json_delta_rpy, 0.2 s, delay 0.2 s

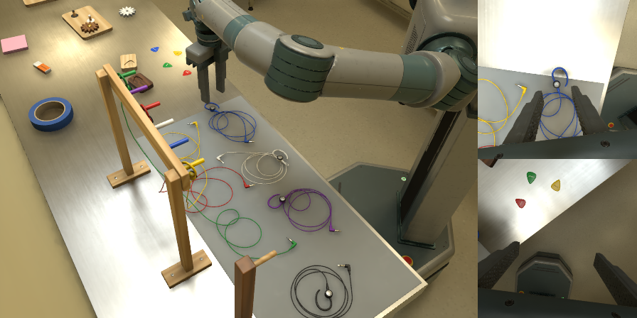R 682 -33 173, 0 0 -100, 0 -100 0, 128. L 630 230 68, 0 0 -100, -48 -88 0, 48. Camera 373 1110 847, 13 -64 -75, -98 -21 1

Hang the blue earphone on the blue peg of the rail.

{"left": {"position": {"x": 1.1, "y": 0.7, "z": -20.0}, "rotation": {"roll": -0.1, "pitch": 0.0, "yaw": -0.5}, "grip": 0.22}}
